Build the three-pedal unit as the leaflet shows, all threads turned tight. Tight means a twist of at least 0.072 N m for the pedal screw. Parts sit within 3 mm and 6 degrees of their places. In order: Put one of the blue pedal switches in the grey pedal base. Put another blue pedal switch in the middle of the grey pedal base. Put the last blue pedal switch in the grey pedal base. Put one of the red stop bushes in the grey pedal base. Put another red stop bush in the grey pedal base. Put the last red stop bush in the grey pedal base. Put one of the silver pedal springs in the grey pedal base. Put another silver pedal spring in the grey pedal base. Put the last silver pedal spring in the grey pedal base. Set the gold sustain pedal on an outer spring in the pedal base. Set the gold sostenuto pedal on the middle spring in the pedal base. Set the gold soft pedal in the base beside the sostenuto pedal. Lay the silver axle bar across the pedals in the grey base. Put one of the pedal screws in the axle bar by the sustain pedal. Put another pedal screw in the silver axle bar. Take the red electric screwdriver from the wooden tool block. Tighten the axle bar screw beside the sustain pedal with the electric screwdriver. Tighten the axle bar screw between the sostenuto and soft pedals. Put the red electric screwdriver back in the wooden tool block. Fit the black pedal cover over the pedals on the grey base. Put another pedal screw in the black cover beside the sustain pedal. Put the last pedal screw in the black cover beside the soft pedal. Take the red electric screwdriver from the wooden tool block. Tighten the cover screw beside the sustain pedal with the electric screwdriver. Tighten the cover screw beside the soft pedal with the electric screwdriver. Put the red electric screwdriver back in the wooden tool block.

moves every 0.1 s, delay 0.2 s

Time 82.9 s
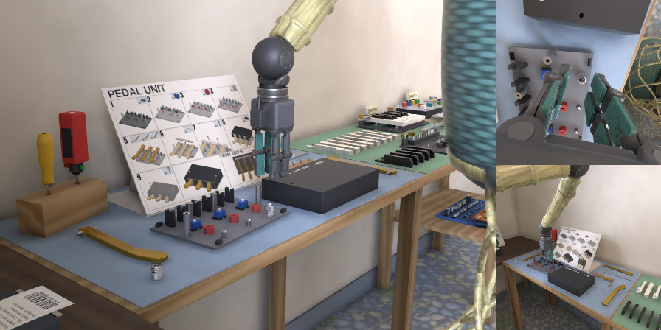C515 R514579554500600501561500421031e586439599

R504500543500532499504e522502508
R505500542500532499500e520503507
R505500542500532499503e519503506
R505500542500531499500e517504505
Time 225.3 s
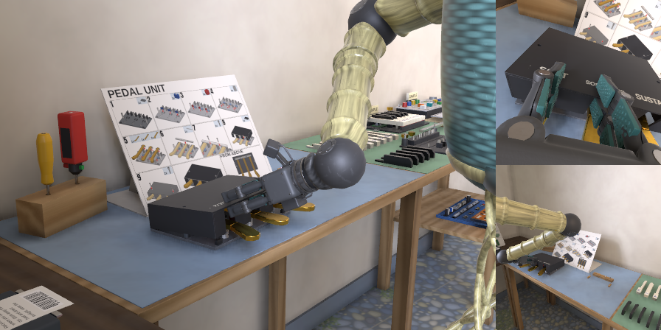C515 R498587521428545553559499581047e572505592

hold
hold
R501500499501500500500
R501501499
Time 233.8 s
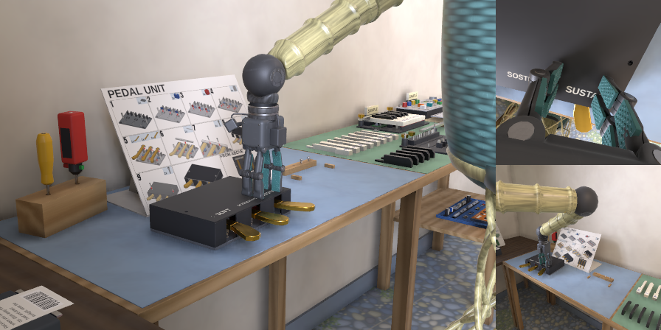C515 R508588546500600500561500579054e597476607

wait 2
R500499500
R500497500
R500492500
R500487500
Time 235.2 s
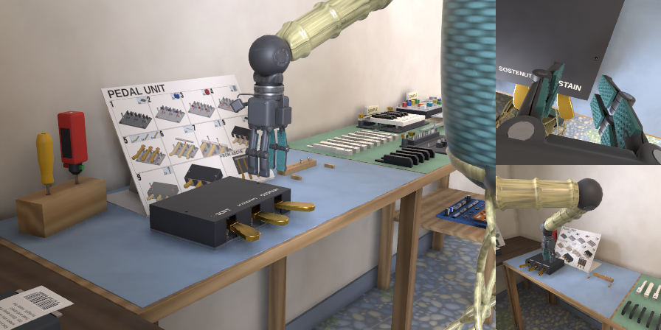C515 R512579557500600500562500579050e607469609

R516504548500501500500e530500504
R516504548500501500495e527500502
R516504548e525500502
R516504548501501500500e523501501
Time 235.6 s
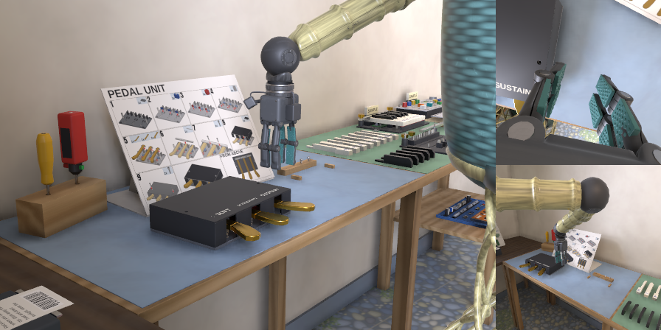C515 R518581576500600500562500578046e622470611

R516504548e521502500
R516503548501501500496e519501500
R516503548e516501500
R515504548500501500500e515504499
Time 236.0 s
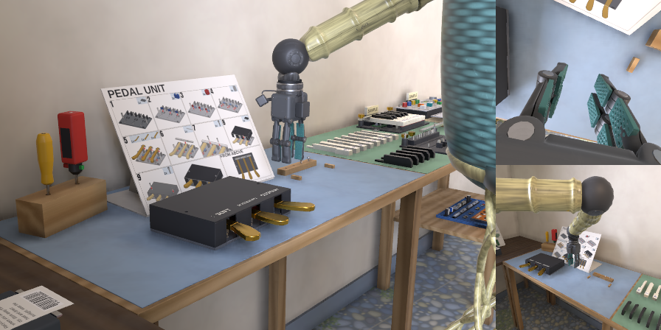C515 R526583600500600500563500577041e633470612

R515503548500501500497
R516504548501501500495
R516505548
R516504547501501500500
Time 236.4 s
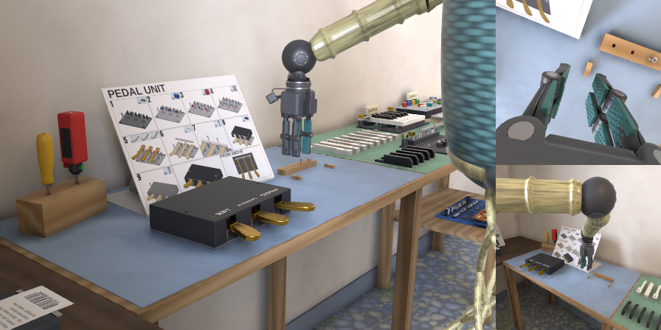C515 R533585622500600499564501577034e640471612

R514505543
R512506537
R507509523
R503510509501501500497
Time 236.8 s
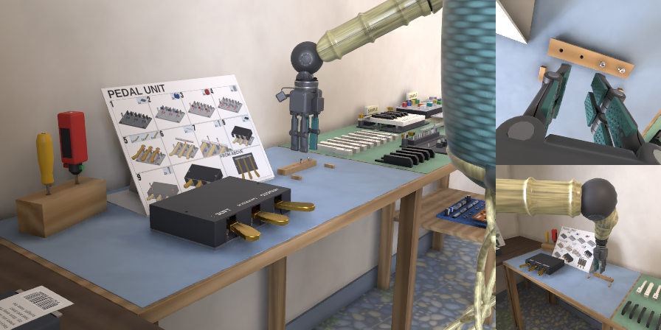C515 R541587642500600500565500576032e642473611

R500507501
hold
hold
hold
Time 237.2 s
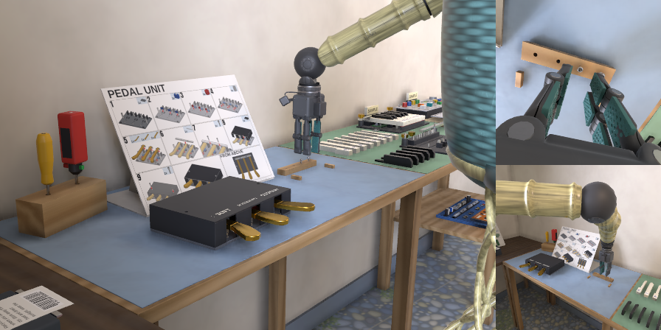C515 R543591649500600500566500575029e641474611

hold
hold
R500503498
R500508498499500499496
R500512498
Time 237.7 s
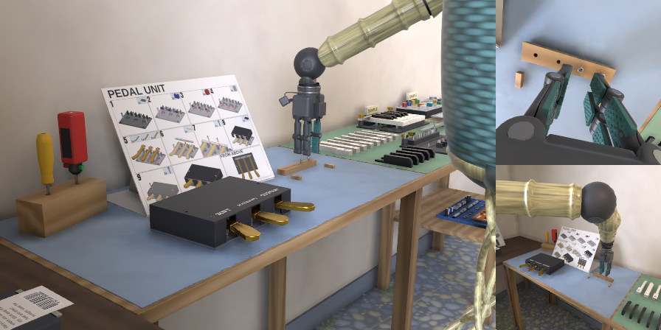C515 R543591649500600501566500575029e641474611

R499513499500499500496
R500512499
R500508499e498508500
R499504499
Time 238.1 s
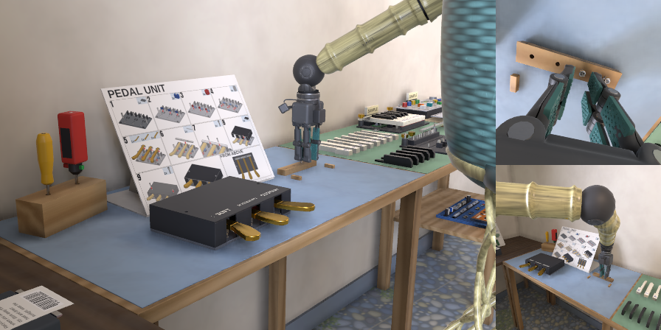C515 R542596648500600500565500576022e639476611

hold
hold
R500499499500501500478
hold
R500499499500500500500
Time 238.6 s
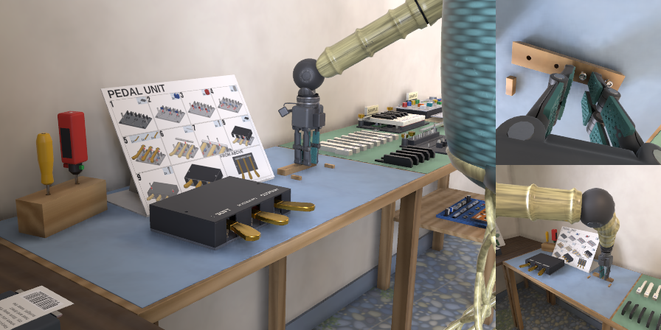C515 R542598648500600500565500576022e638478611

R500500499
R500499499
R500493499
R499485498
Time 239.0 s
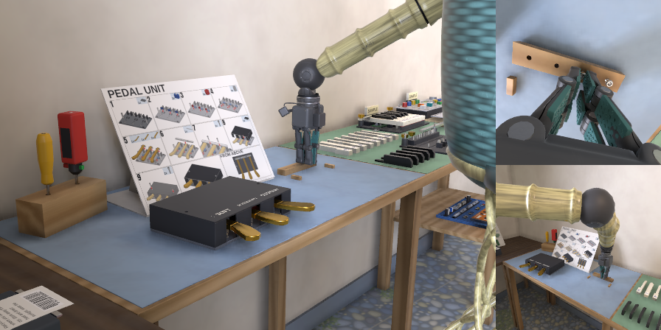C515 R542598648500600500566500575008e639478611

R497473492
R494466483
R489473467500499500500
R484485454
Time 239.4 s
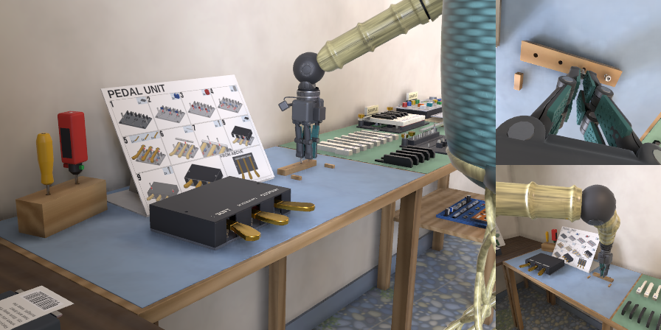C515 R542592647500600500566500575008e641475611

R481491449500499499500
R481492448499498499500e490496501
R481492448e490499501
R482492448499499500500
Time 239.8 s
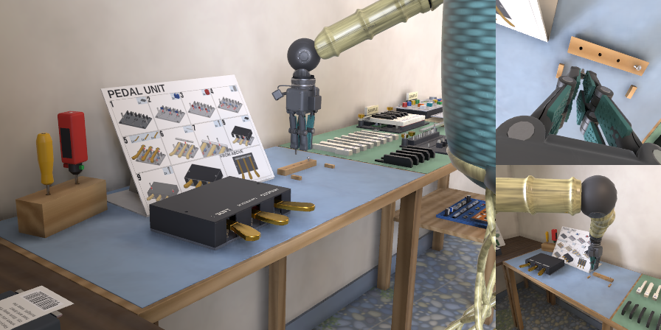C515 R536584629500600501565499576008e641470611

R482492448
R482492448500499500500
R482492448500498500500
R482492448e478500500
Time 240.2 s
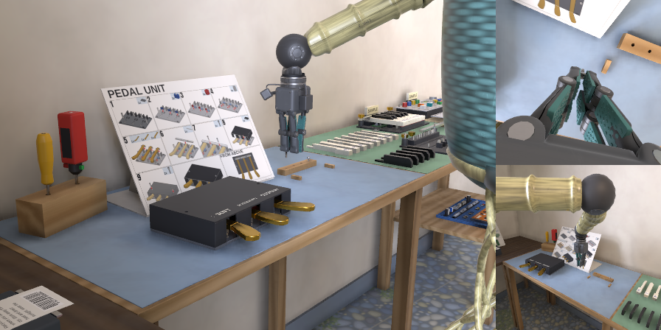C515 R528580607500600500563500577008e635469612

R482492449499499500500
R482493449499499500500
R482493449
R483493451500499500500
